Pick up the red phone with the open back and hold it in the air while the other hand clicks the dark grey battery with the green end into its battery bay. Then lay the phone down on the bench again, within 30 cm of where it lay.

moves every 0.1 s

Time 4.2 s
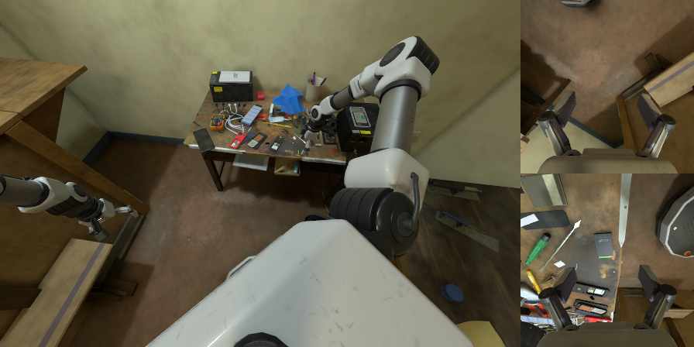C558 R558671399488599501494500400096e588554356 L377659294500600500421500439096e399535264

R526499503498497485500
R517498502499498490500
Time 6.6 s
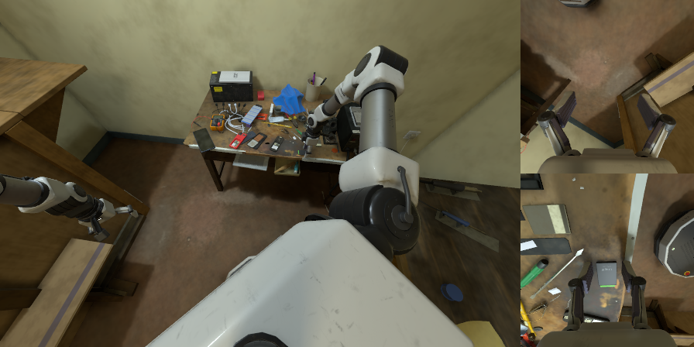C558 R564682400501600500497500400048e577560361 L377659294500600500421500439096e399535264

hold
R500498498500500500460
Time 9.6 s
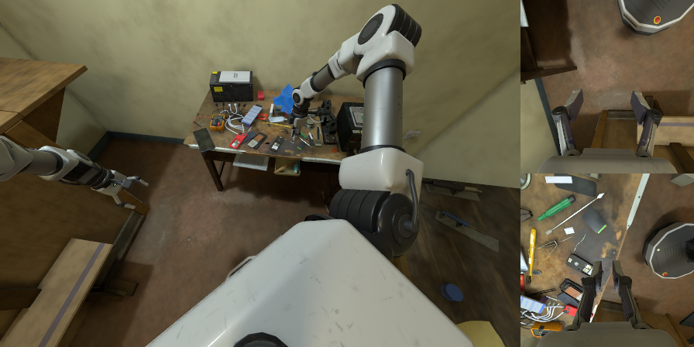C558 R546657404502600499527498404021e570542359 L388650318523597506476512404077e407538271

R533525523500456502528
R535526523500455502527
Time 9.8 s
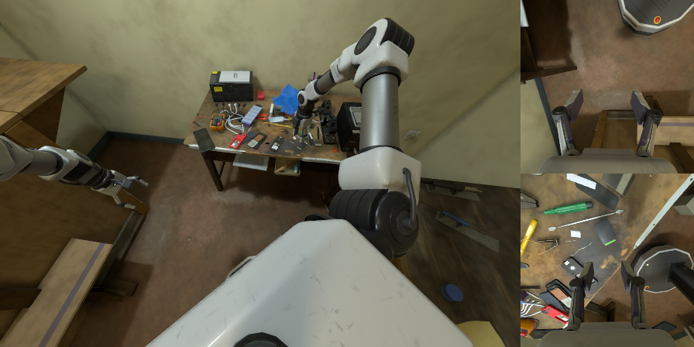C558 R553663409501600498555498417049e571547360 L388650318523597506476512404077e406538271

R530527519501462502500
R523528514502472501500
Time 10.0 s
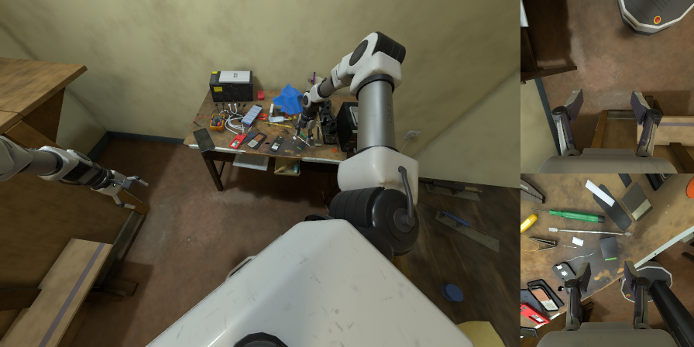C558 R558669413500600498574499433056e571553362 L388650318523597506476512404077e406538271

R512524507502484500500
R505519502
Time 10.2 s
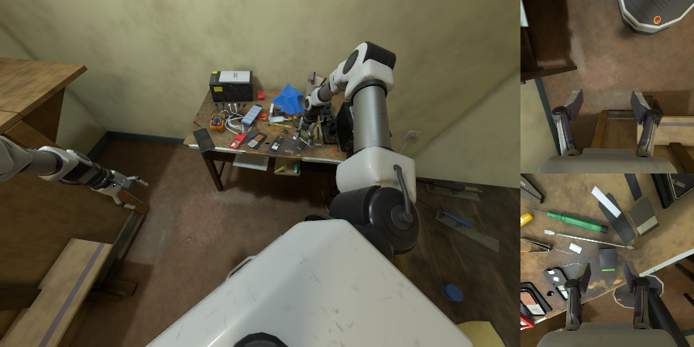C558 R560674414500600499580500440056e570558363 L388650318523597506476512404077e406538270

R500511499
hold
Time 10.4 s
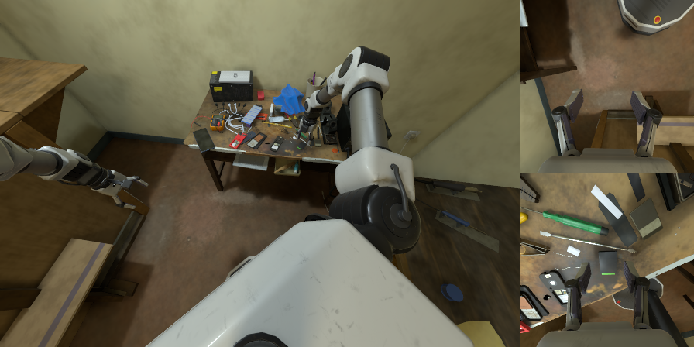C558 R561676414500600499580500440056e568560363 L388650318523597506476512404077e406538270

R500499498501500500500
hold
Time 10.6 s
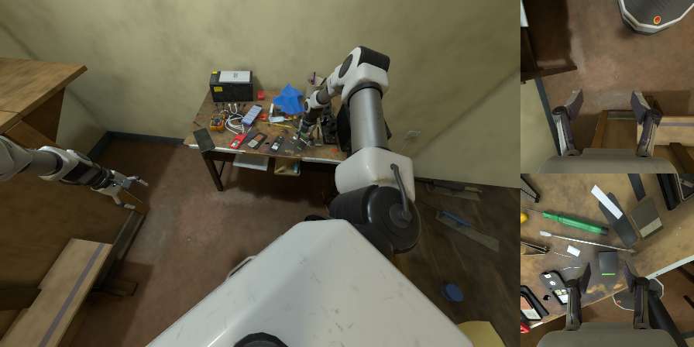C558 R561676414500600500580500440056e568561364 L388650318523597506476512404077e406538271

hold
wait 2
R500503498
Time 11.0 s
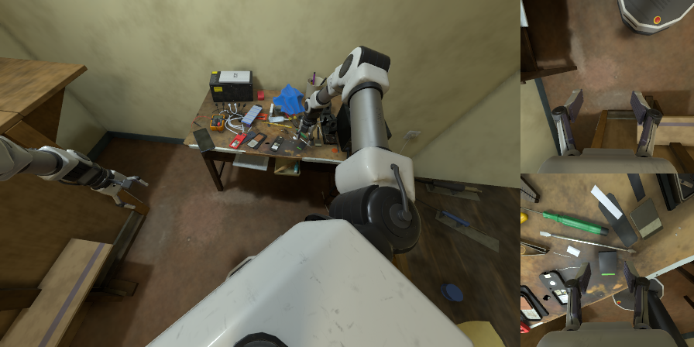C558 R561676414500600500580500440056e568560364 L388650318523597506476512404077e406538271

R500509498500500500492
R500513498
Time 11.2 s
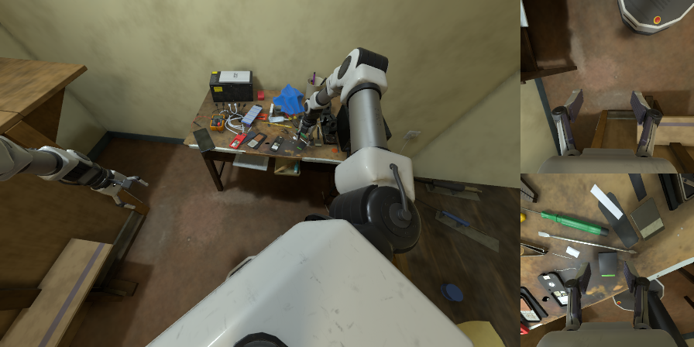C558 R561678414500600500580500440052e567562364 L388650318523597506476512404077e406538271

R500513498
R501509498
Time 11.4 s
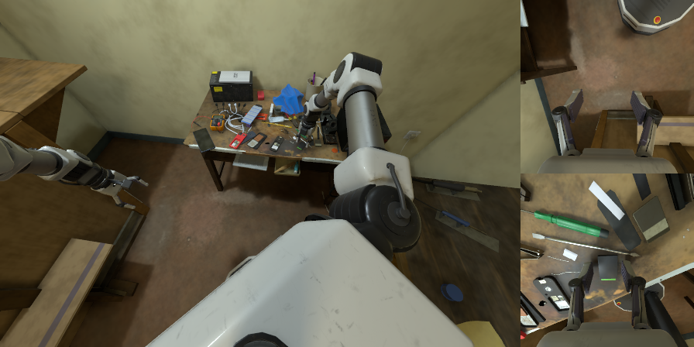C558 R561681414500600500580500440048e566564364 L388650318523597506476512404077e406538271

R500505498501500500500
hold
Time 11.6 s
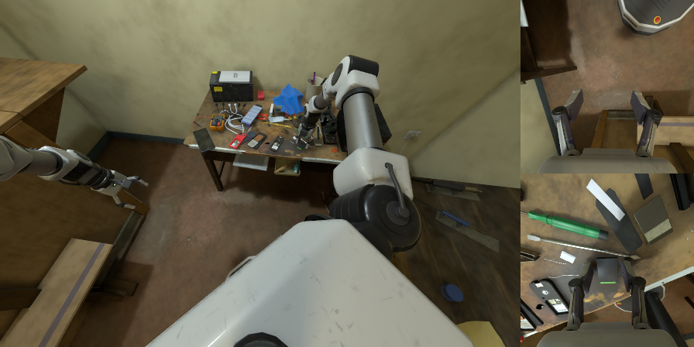C558 R561682414500600500580500440048e565566365 L388650318523597506476512404077e406538270

hold
hold
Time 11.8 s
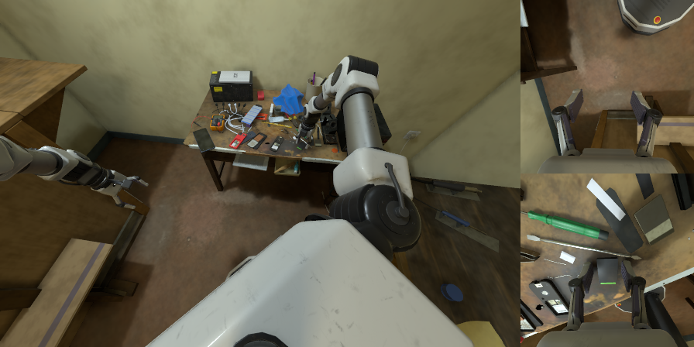C558 R561682414500600500580500440048e565566365 L388650318523597506476512404077e406538271

R500498498500500500460 L500499498500500500475
R500499498500500500460
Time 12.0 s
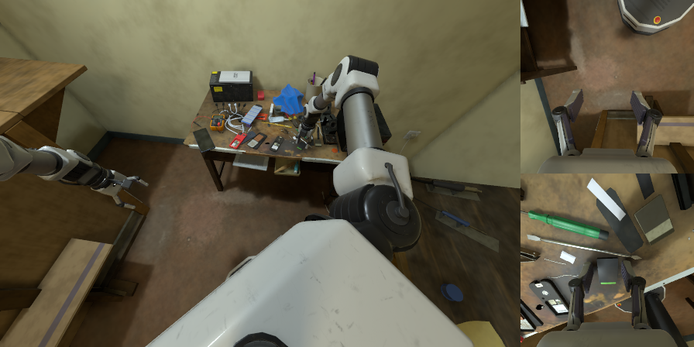C558 R561682414500600500580500440047e565566365 L388650318523597506476512404073e406538271

R500498499500500500460
R500498499500500500466 L500500499
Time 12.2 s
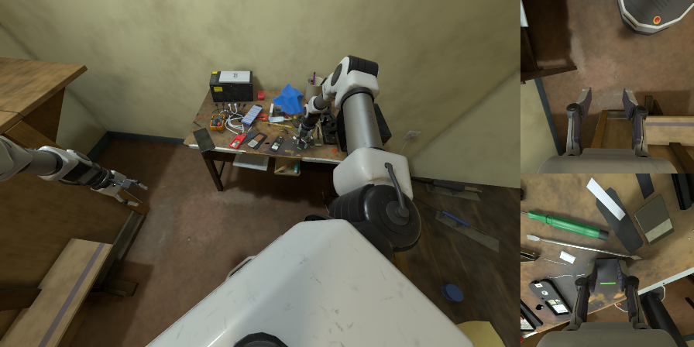C558 R561682414500600500580500440033e565566365 L388650318523597506476512404052e406538271

hold
hold
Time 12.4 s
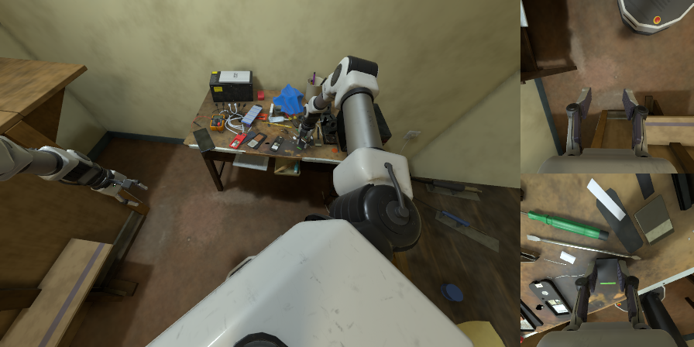C558 R561682414500600500580500440033e565566365 L388650318523597506476512404052e406538271

R500494498 L501499498500501499500
R500488498 L503500499501503497500
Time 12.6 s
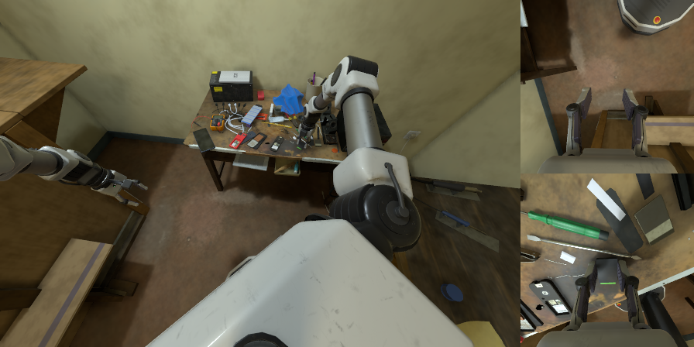C558 R561682414500600500580500440033e565565365 L388650318524597506475512404052e406538271

R500476498 L507502499502506494500
R500464497 L511505499502510491500
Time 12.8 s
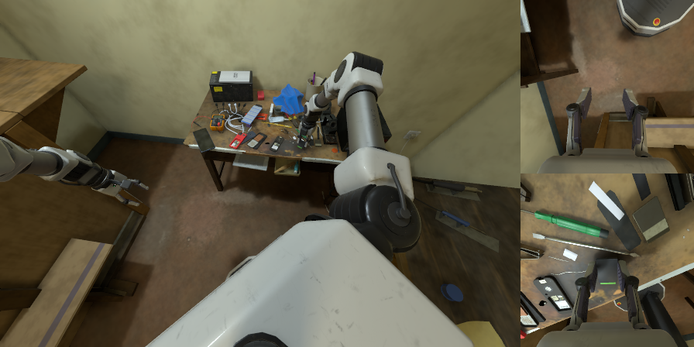C558 R561679414500600500580500440033e567562364 L389650318527596506472514405052e405539271

R495458495499502500500 L515506499503513488500
R487462490496505500500 L516505500505514487500
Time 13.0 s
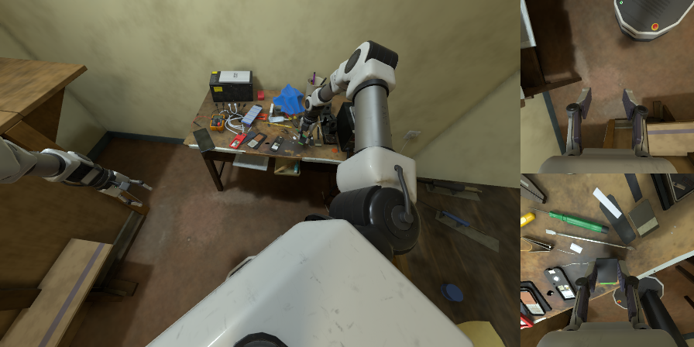C558 R560670414499600501580501440033e571556362 L392652318535594505465518408052e404543271

R474472483492509499500 L516505501506513486500
R461484475488513500500 L515505501507513486500
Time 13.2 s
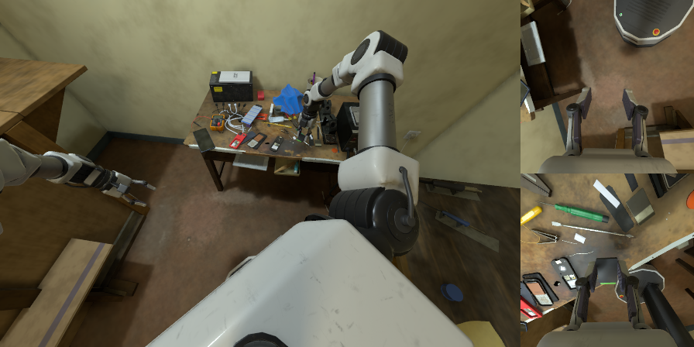C558 R555665411499600496576498435033e570552362 L395653319544590505459525412052e402546272

R452492470485515500500 L515504501508512487500
R448496467484516501500 L514503501509512487500
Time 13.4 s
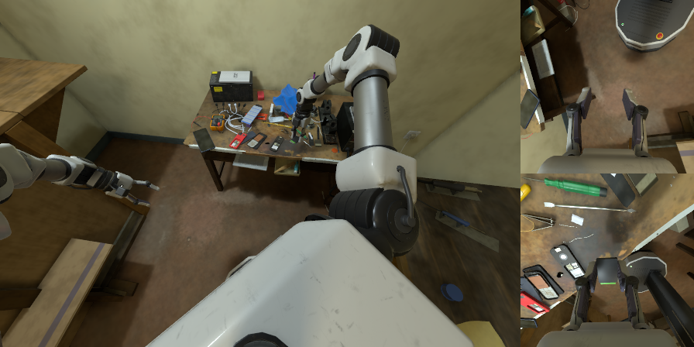C558 R547663406499599487569491428033e564550362 L399654319552585505454533418052e401549272

R447497466484516501500 L515502501510512487500
R447497465485516501500 L515502501511512487500
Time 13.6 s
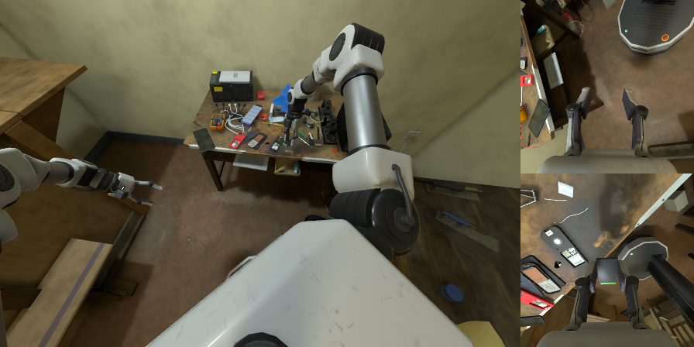C558 R537663400497597477561484423033e556549363 L402654320559580506451542424052e401553272

R446497465484515501500 L515501501511511487500
R447498465484514501500 L513501501512510487500
